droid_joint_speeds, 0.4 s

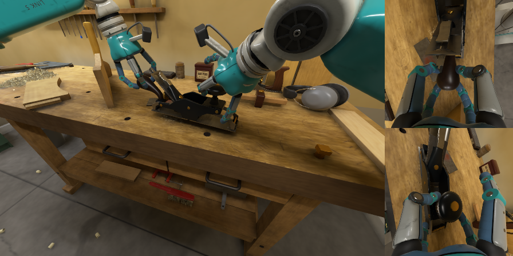R joints 50 13 -52 102 22 -72 127, 491 73 113, 58 48 -65, 64 -77 1, 47, tips 0 -29 122, 76 0 122, 0 32 123, -75 0 122. L joints 43 50 -27 95 -110 92 -106, 516 293 104, 18 -25 -95, -80 -60 1, 37, tips 0 25 122, 25 0 123, 0 -26 123, -23 0 123. Torso joints 512. Camera 161 27 241, 77 25 -59, 31 -95 0

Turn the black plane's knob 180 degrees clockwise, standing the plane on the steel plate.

[0.43, -0.39, 0.05, -1.09, 0.31, 0.55, -0.37, 0.75, 0.000, 0.000, 0.000, 0.000, 0.000, 0.000, 0.000, 0.000, 0.000, 0.000, 0.000, 0.000, 0.16, 0.04, 0.04, -0.70, 0.04, -0.10, -0.46, 0.82, 0.000, 0.000, 0.000, 0.000, 0.000, 0.000, 0.000, 0.000, 0.000, 0.000, 0.000, 0.000, 0.001]
